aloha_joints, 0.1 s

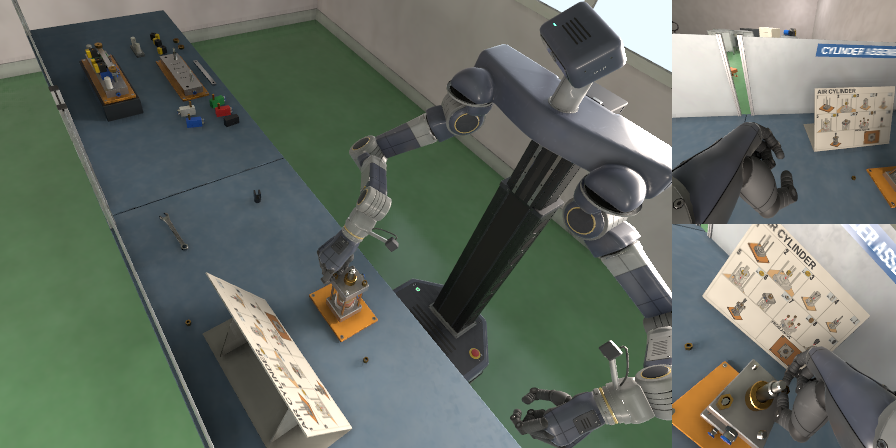R joints 34 50 -74 95 26 -77 41, 545 -97 147, 0 0 -100, 99 13 0, 3, tips 16 33 108, 19 58 109, 6 45 63, -10 42 56, -22 41 51. L joints 87 69 -64 88 96 -72 15, 484 399 311, 10 -61 -79, -98 -18 1, 9, tips 18 -30 106, 18 -64 107, 6 -43 74, -10 -40 66, -22 -39 59. Torso joints 640. Base. Camera 999 371 1122, -44 -48 -76, -82 57 11
[1.527, 1.197, -1.123, 1.531, 1.683, -1.254, 0.263, 0.09, 0.018, -0.030, 0.106, 0.018, -0.064, 0.107, 0.006, -0.043, 0.074, -0.010, -0.040, 0.066, -0.022, -0.039, 0.059, 0.598, 0.876, -1.294, 1.652, 0.446, -1.342, 0.722, 0.03, 0.016, 0.033, 0.108, 0.019, 0.058, 0.109, 0.006, 0.045, 0.063, -0.010, 0.042, 0.056, -0.022, 0.041, 0.051, 0.640, 0.000, 0.000, 0.000]

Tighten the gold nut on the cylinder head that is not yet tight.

[1.527, 1.197, -1.123, 1.531, 1.683, -1.254, 0.263, 0.09, 0.018, -0.030, 0.106, 0.018, -0.064, 0.107, 0.006, -0.043, 0.075, -0.010, -0.040, 0.066, -0.021, -0.039, 0.059, 0.593, 0.879, -1.291, 1.648, 0.447, -1.348, 0.726, 0.08, 0.016, 0.029, 0.107, 0.018, 0.063, 0.108, 0.006, 0.044, 0.063, -0.009, 0.042, 0.056, -0.022, 0.041, 0.051, 0.640, 0.000, 0.000, 0.000]
